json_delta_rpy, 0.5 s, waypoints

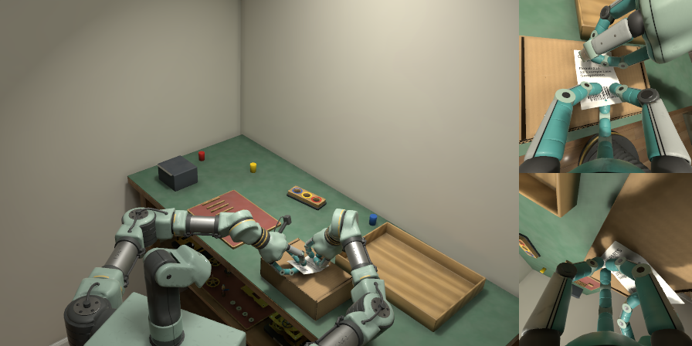R 692 -100 891, 31 39 -86, -88 46 -11, 6, tips 0 -12 147, 7 5 145, -11 6 146. L 618 -68 909, 42 -60 -68, -11 -78 62, 16, tips 0 16 147, 13 -7 147, -15 -10 147. Base. Camera -615 -467 2016, 78 34 -52, 41 -91 2

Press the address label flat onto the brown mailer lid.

{"right": {"position": {"x": 0.1, "y": -0.6, "z": -7.0}, "rotation": {"roll": -0.1, "pitch": 0.3, "yaw": -0.1}, "grip": 0.15, "thumb": {"thumb_x": 0.0, "thumb_y": -0.1, "thumb_z": 0.2}, "index": {"index_x": 21.8, "index_y": 8.1, "index_z": 7.6}, "middle": {"middle_x": -0.3, "middle_y": 0.3, "middle_z": 0.2}}, "left": {"position": {"x": -4.2, "y": 2.2, "z": 2.5}, "rotation": {"roll": -0.9, "pitch": -1.9, "yaw": 0.1}, "grip": 0.18, "thumb": {"thumb_x": 0.0, "thumb_y": 4.2, "thumb_z": 0.2}, "index": {"index_x": 2.9, "index_y": -2.5, "index_z": 0.1}, "middle": {"middle_x": -6.5, "middle_y": -1.5, "middle_z": -1.0}}, "base": {"forward": 0.0, "left": 0.1, "turn_left": 0.0}}
